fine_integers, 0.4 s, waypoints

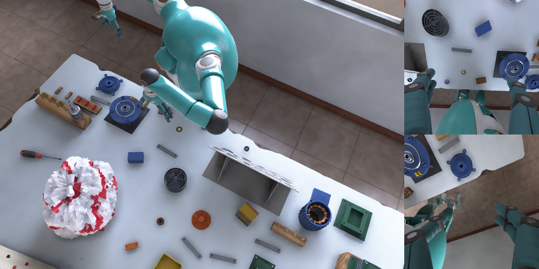R 320 -272 312, -1 -1 -100, 25 -97 0, 84, tips 0 -51 145, 12 50 147, -12 50 146. L 320 264 316, 0 -1 -100, 56 -83 1, 126, tips 0 75 146, 12 -74 147, -12 -74 147. Base. Camera 518 998 1529, -24 -39 -89, -89 46 4
32026,-27229,31164,31103,4010,-110,8419,0,-5126,14548,1152,5015,14673,-1151,4990,14641,31955,26392,31623,29940,9209,26,12610,0,7512,14568,1151,-7392,14694,-1152,-7398,14675,0,0,0

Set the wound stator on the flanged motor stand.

31957,-27185,31200,31094,4006,-96,8399,0,-5138,14542,1152,4972,14645,-1151,4975,14654,31885,26444,31628,29930,9208,34,12610,0,7483,14583,1152,-7386,14699,-1152,-7365,14684,-3758,4349,7
